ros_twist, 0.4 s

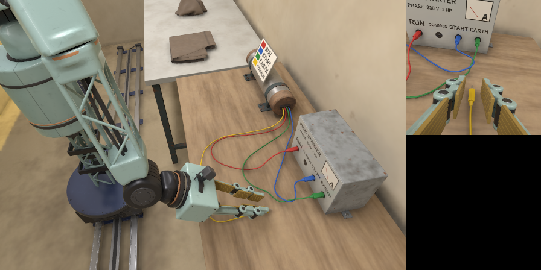R 709 -653 63, 83 -1 -56, -2 -100 0, 32. Camera 553 -990 740, 5 68 -73, 99 -15 -8

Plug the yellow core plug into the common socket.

twist: {linear: {x: 0.019, y: -0.004, z: -0.067}, angular: {x: 0.00, y: 0.00, z: 0.07}}
gripper: {position: 0.032}
